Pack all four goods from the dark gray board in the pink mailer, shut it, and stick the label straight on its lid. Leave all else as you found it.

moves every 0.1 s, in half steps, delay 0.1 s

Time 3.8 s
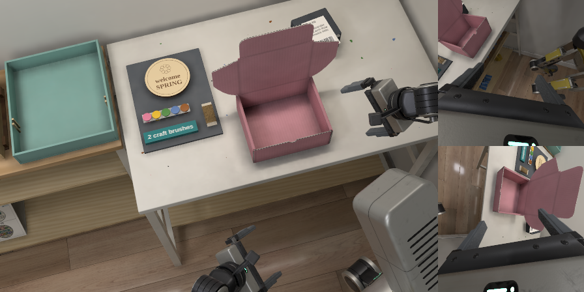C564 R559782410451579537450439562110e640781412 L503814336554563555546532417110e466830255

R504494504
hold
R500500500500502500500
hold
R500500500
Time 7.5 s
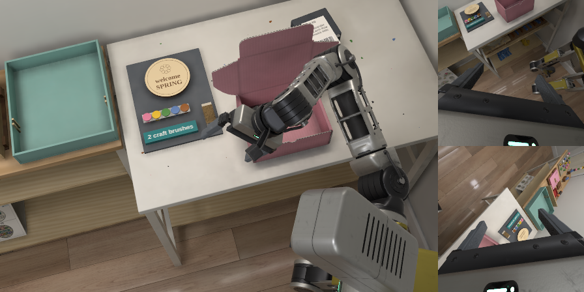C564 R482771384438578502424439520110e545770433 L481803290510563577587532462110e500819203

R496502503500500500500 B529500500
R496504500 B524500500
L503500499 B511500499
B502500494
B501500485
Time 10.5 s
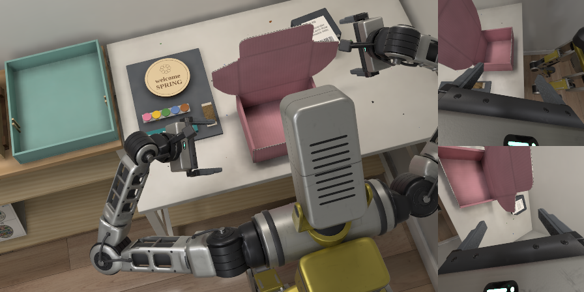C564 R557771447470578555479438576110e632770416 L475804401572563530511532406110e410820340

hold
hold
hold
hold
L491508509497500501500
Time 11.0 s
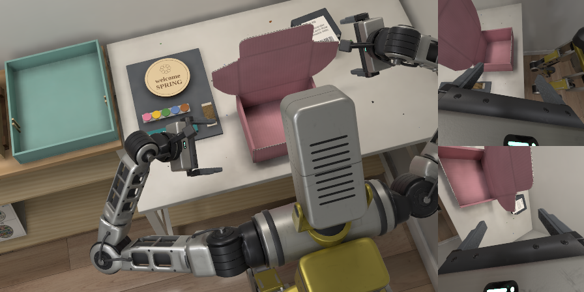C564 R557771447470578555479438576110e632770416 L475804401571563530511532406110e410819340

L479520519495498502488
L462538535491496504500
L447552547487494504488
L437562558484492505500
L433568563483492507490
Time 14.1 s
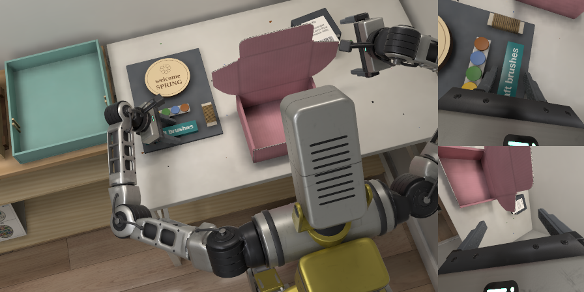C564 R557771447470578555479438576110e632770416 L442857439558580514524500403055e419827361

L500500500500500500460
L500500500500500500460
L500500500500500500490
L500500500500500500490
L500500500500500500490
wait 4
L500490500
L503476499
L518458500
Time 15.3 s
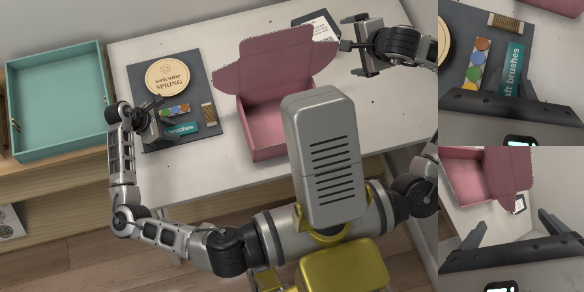C564 R557771447470578555479438576110e632770416 L442855439558580514524500403035e419827361

L537444498
L565438495
L590440494
L606446497
L612452500
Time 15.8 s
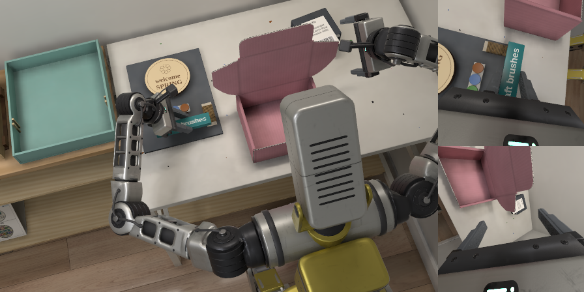C564 R557771447470578555479438576110e632770416 L461839438558580514524500403035e420825365

L614460503
L615466506
L617474511
L617482516
L619492521e563504563
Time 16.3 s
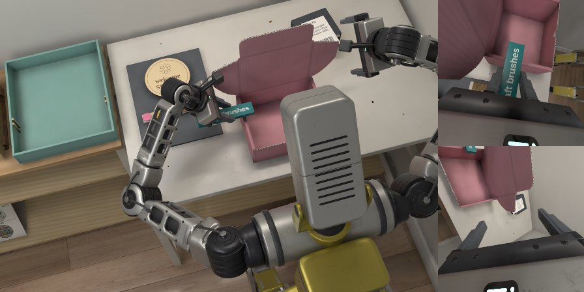C564 R557771447470578555479438576110e632770416 L490831440558580514524500403035e430824379

L616500527
L611510528
L600516528
L573514523500500500500
L546510516
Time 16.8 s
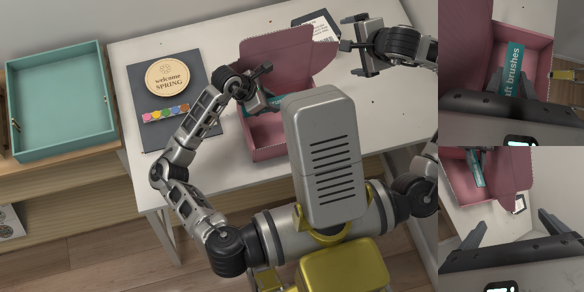C564 R557771447470578555479438576110e632770416 L521833447558580514523500403035e447824393

L518506509
L504502502
hold
hold
L499510502
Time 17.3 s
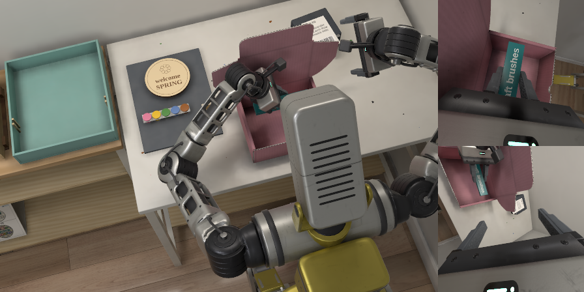C564 R557771447470578555479438576110e632770416 L524834448558580514523500403035e448824394

L499524502
L499548502
L499566502
L498574504
L498572504
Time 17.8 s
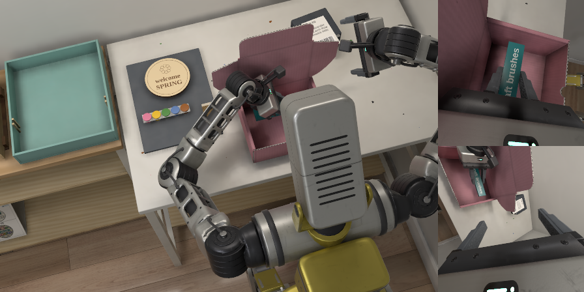C564 R557771447470578555479438576110e632770416 L523849449558580514523500403035e448830390

L499562502
L500544500
L500526500
L500514500500500500511
hold
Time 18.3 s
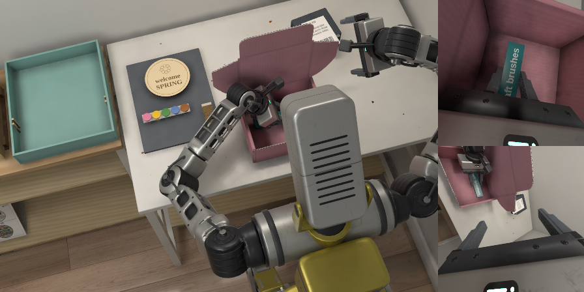C564 R557771447470578555479438576110e632770416 L523858449558580514523500403035e448835388

hold
L500500500
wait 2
L500488500
L497472501e502494505
L489444499
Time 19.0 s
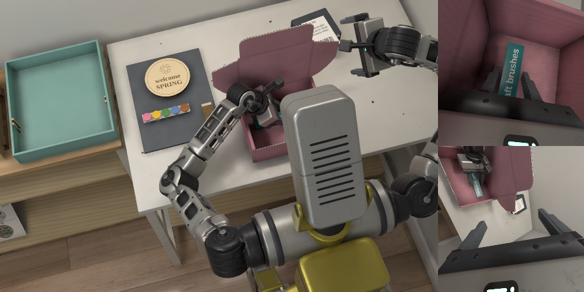C564 R557771447470578555479438576110e632770416 L523855449558580514523500403046e448834388

L479422494
L460412487
L440420481
L416444476
L396468471500500500503
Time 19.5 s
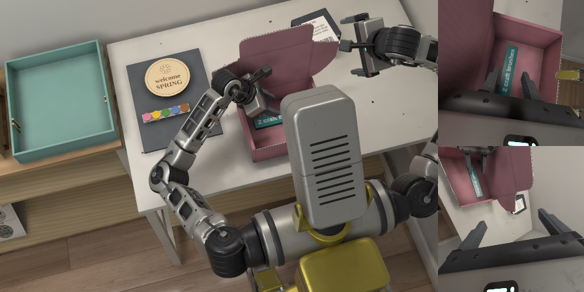C564 R557771447470578555479438576110e632770416 L510835445558580514524500403046e439826387

L384488473
L377498481
L373504490e454498448
L373508499
L374514511
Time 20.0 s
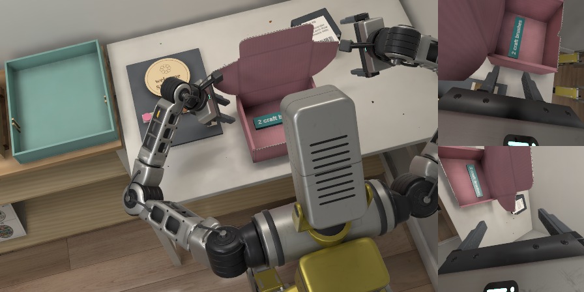C564 R557771447470578555479438576110e632770416 L476834441558580514524500403049e424824373

L375516518500500500503
L378520526
L381524532
L388526536
L398526539
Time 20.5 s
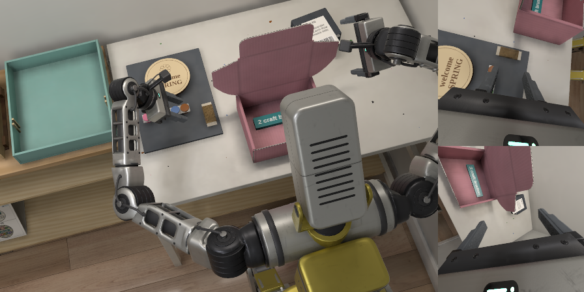C564 R557771447470578555479438576110e632770416 L443840448559579514523500403052e422819373

L424520531
L453514523
L476508513
L493504505
hold
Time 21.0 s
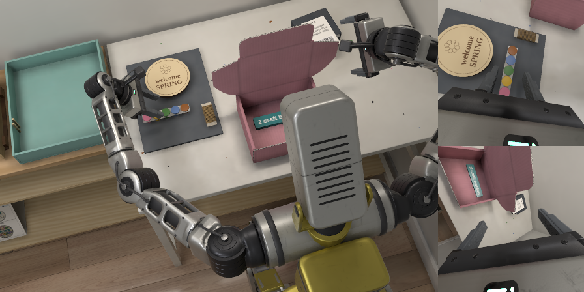C564 R557771447470578555479438576110e632770416 L431843453559580514523500403052e426813380

hold
L502508501
L504516502
L508530502
L513542504
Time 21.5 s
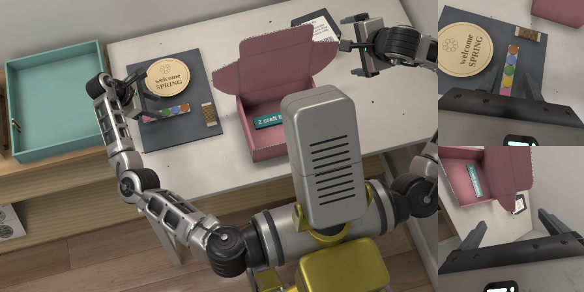C564 R557771447470578555479438576110e632770416 L432848454558580514524500403052e426814379

L513546504
L514542503
L513530502
L508518502
L504508502
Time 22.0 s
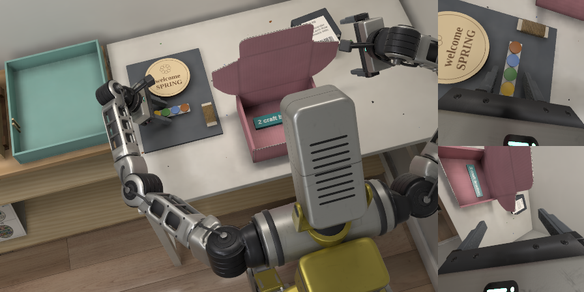C564 R557771447470578555479438576110e632770416 L435856454558580514524500403052e427819379

hold
hold
L500500500500500500460
L500502500500500500460
L500502500500500500460
L500502500500500500490
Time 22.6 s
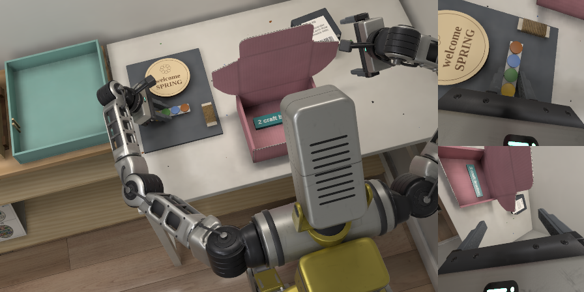C564 R557771447470578555479438576110e632770416 L436856454558580514524500403027e427819379

L500502500500500500490
L500502500500500500490
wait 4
L500490500
L503478499
L514456489
L529442477
L553436461
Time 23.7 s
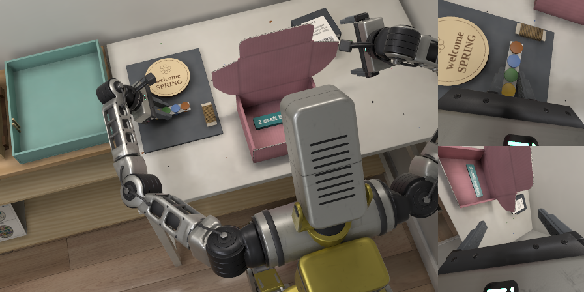C564 R557771447470578555479438576110e632770416 L438850453558580515524500403027e424819375

L574438450
L590448449
L603458455e496518482
L611468466e507520499
L618476474
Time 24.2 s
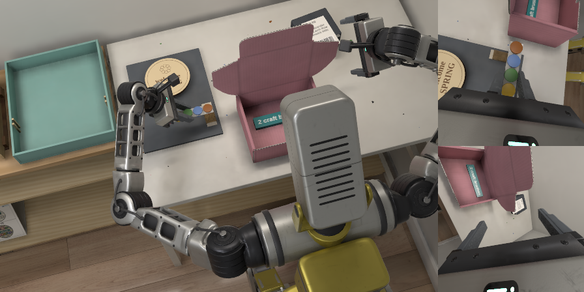C564 R557771447470578555479438576110e632770416 L460836441558580515524501403027e421823368

L622484480
L622488485
L622492489
L623496492
L623498494
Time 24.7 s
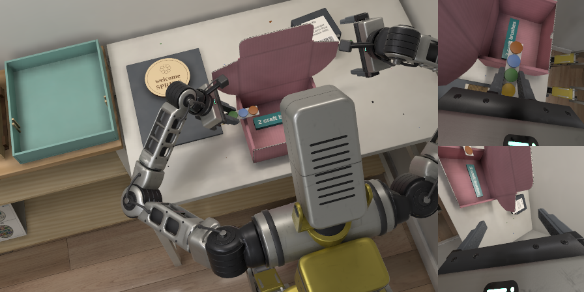C564 R557771447470578555479438576110e632770416 L493833436558580514524500403027e429826378

L622500498
L616502500
L607504500
L580504500
L549504500
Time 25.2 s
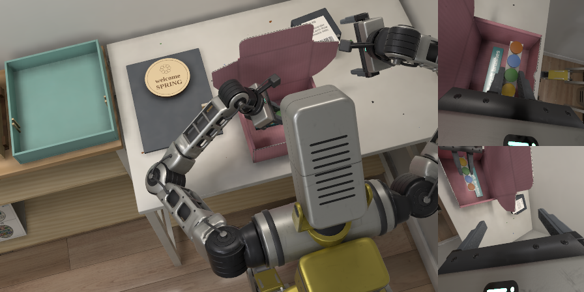C564 R557771447470578555479438576110e632770416 L524833435558580514523500403027e444826390

L521500502
hold
hold
hold
hold
L500512500
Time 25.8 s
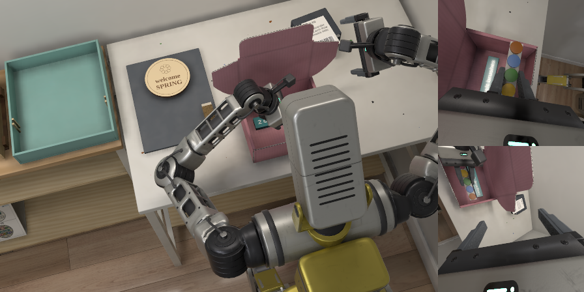C564 R557771447470578555479438576110e632770416 L529833436558580515524500403027e446826392

L500526500
L499546502e501530485
L498564504
L498574504
L499574502
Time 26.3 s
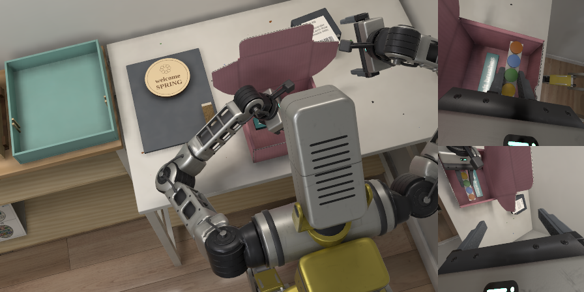C564 R557771447470578555479438576110e632770416 L528847436559580514524500403027e446834387

L499560502
L499544502
L500526500
L500514500500500500510
L500504500
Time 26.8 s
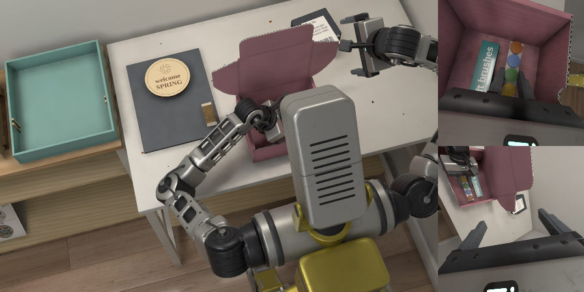C564 R557771447470578555479438576110e632770416 L528857436559580514524500403027e445838384

hold
hold
L500500500
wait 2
L500488500
L498472499
L488442496
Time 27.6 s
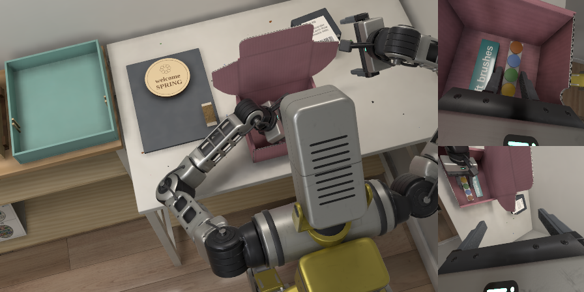C564 R557771447470578555479438576110e632770416 L528855436559580515524500403037e445837384

L476420495
L456410494507500504500
L436414493514498507507
L409432495530498512500
L386454499542496519510e427480441
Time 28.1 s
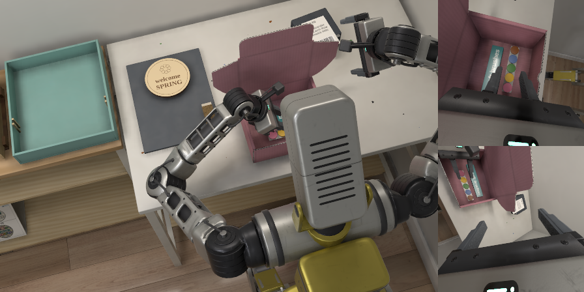C564 R557771447470578555479438576110e632770416 L513833435554580525524514404044e435826383

L374472511549494522500
L369484520553494524506
L368494528555494525500
L369502538553494524506
L372510546553494524500
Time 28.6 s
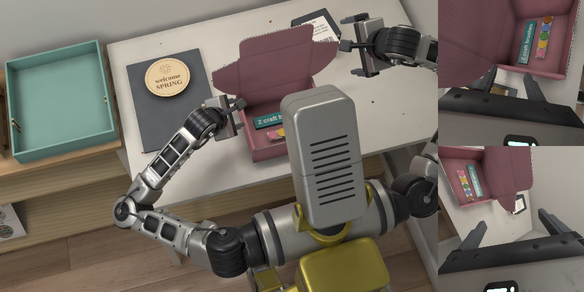C564 R557771447470578555479438576110e632770416 L482829440537570562522558421063e416825357

L376518552555494525506
L378524556555494525500
L384526558553494524506
L390528559552494521500
L400530557550494521500
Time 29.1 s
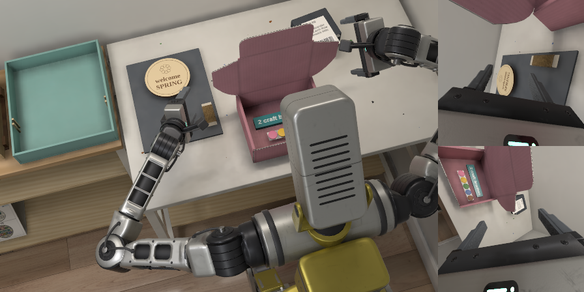C564 R557771447470578555479438576110e632770416 L446835456519533592505594465075e413826337

L427526544537496516500
L455520527522496509500
L479508514512498504500
hold
hold
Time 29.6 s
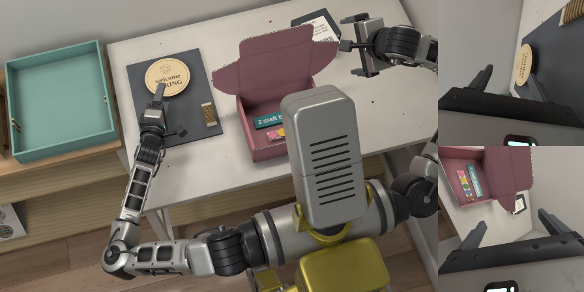C564 R557771447470578555479438576110e632770416 L435839462515516598497599485075e414830338

hold
L502508510
L503516517
L504524520
L502526519
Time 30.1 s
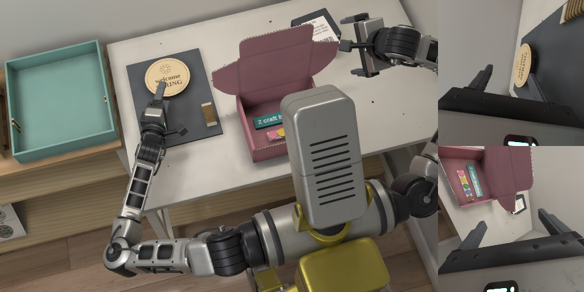C564 R557771447470578555479438576110e632770416 L435843466515516598498599484075e416832340

L503524513
L500520504
L500516500
L500510500
L500508500500500500503
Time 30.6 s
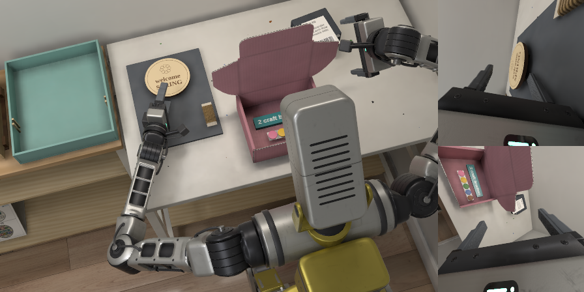C564 R557771447470578555479438576110e632770416 L435847467515515598498599485074e417834342

L500508500500500500503
hold
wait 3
L502506501
L502502501
L501500503
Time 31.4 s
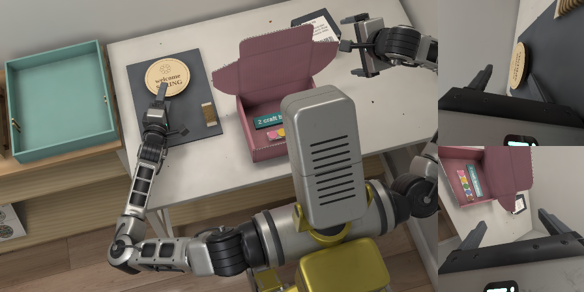C564 R557771447470578555479438576110e632770416 L435846467515515598497599485076e417834342

L502500505
L502500514
L504500524
L504500524
L503500517500500500491
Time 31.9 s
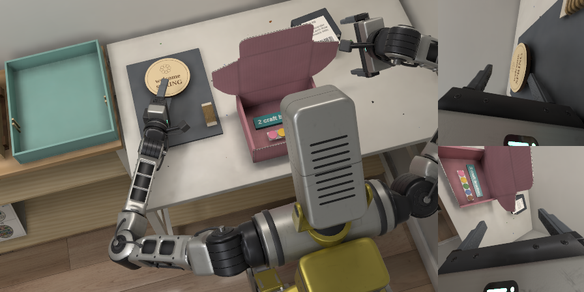C564 R557771447470578555479438576110e632770416 L436846471515515598498599485077e418834346

L500500509497500501500
L500500504496500500477
L499500502493500501500
L500500500490500502483
L500500500490500502500
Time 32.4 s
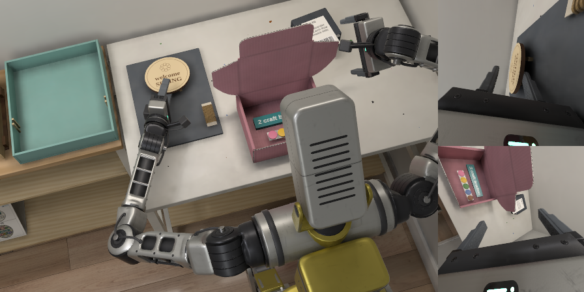C564 R557771447470578555479438576110e632770416 L436846473515521597497598479033e417832348

L502502501490500502482
L502502501490500502500
L500502500490500502485
L500500500491500500500
L500502500493500501500
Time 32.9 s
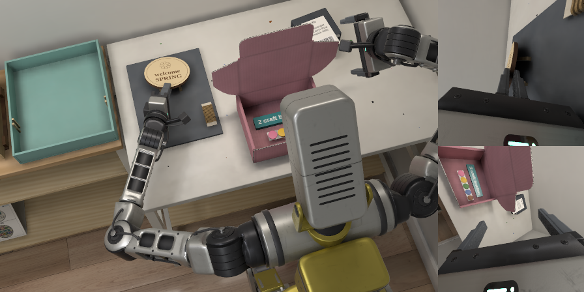C564 R557771447470578555479438576110e632770416 L436847473515529594496596471009e416829350

L500502500
hold
hold
L500492500
L501480498
L502462487500504500500
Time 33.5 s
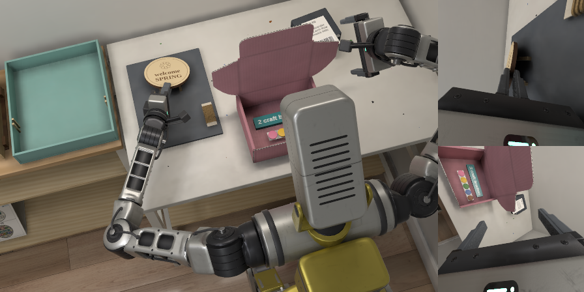C564 R557771447470578555479438576110e632770416 L437844472515531594495595469009e415827350

L504452470498510499500
L510450445496518500500
L514454422495526502500
L519458409495528502500
L524460402493528501500
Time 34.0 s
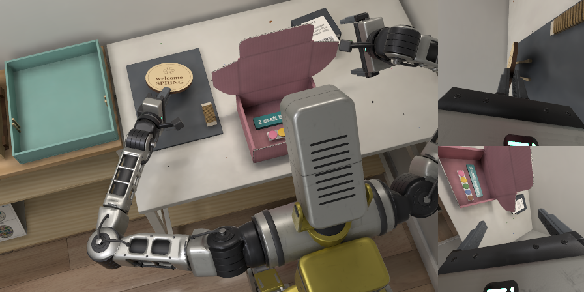C564 R557771447470578555479438576110e632770416 L440832453532536587488593466009e408812337

L533460402493530501500
L538458405493528501500
L546460411493526501500
L555462416493524501500
L567464424493522501500
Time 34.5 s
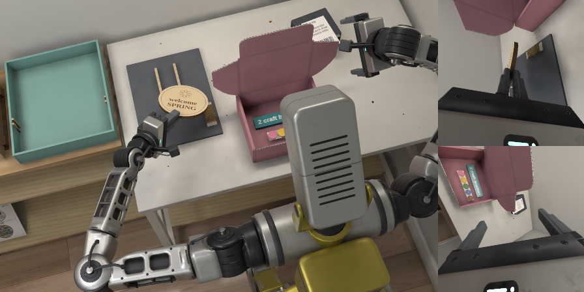C564 R557771447470578555479438576110e632770416 L450822431550542576479591463009e408799319

L578468434492520503500
L588472448492518503500
L597476463493518501500
L601482481493516501500
L604488494493512501500
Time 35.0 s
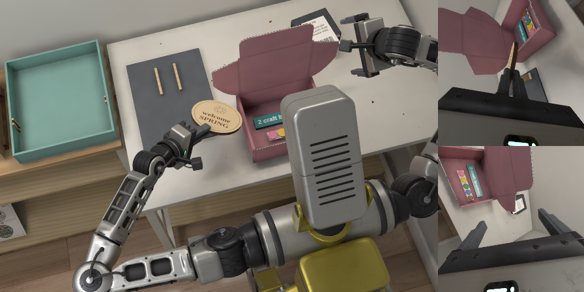C564 R557771447470578555479438576110e632770416 L474815418560549563471587460009e408800321

L604492507493510501500e497554610
L604496516494510499500e510546628
L604500525494508499500e523540637
L599504529493506501500e534530633
L592504535493504501500
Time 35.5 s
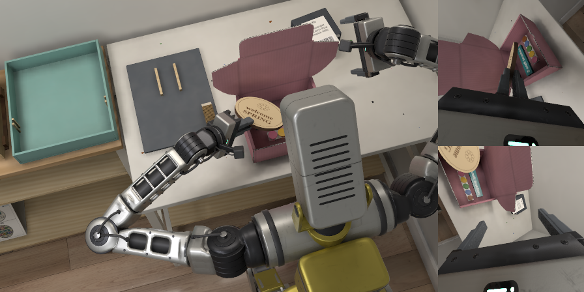C564 R557771447470578555479438576110e632770416 L502815423564554555467584457009e412812355

L585506536494502499500
L563504527496502500500
L538502517
L517502506498500499500
hold
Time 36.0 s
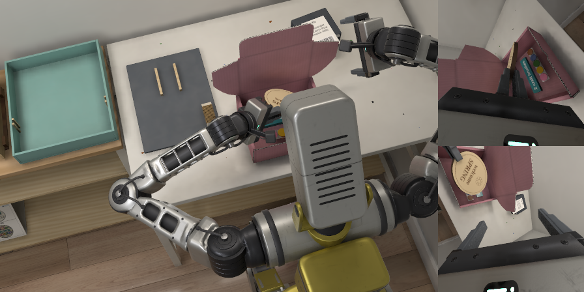C564 R557771447470578555479438576110e632770416 L517816429565556552466582454009e421814373

hold
hold
hold
L499516502
L498538504
L497560505
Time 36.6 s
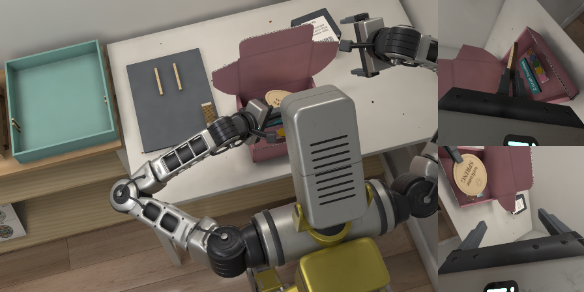C564 R557771447470578555479438576110e632770416 L516822430565556552466582454009e421816372

L496570507
L497564505
L498550504
L499532502
L500516500500500500522
